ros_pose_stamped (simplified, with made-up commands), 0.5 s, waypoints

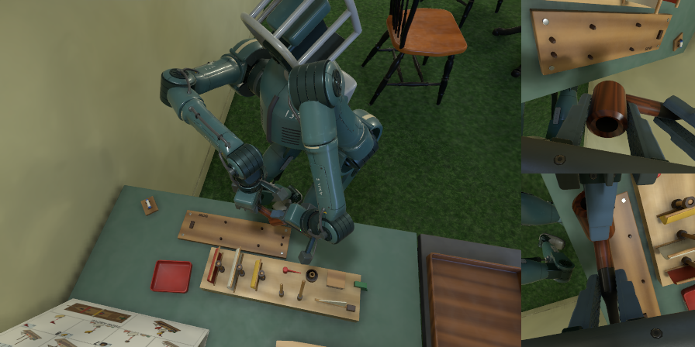R 338 147 193, -2 3 -100, 85 52 -1, 19. L 302 211 156, 14 -68 -72, 40 -63 67, 40. Base. Camera 544 471 962, -31 -43 -85, -76 65 -5
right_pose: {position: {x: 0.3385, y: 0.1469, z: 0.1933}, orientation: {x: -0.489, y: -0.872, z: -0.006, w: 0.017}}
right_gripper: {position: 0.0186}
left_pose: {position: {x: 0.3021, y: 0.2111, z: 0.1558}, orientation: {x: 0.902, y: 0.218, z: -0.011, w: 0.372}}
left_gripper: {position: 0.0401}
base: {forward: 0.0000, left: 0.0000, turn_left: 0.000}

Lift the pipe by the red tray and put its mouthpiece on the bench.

right_pose: {position: {x: 0.3499, y: 0.1282, z: 0.2119}, orientation: {x: -0.488, y: -0.873, z: -0.007, w: 0.018}}
right_gripper: {position: 0.0000}
left_pose: {position: {x: 0.3019, y: 0.2116, z: 0.1556}, orientation: {x: 0.904, y: 0.219, z: -0.014, w: 0.366}}
left_gripper: {position: 0.0302}
base: {forward: -0.0002, left: -0.0002, turn_left: 0.000}
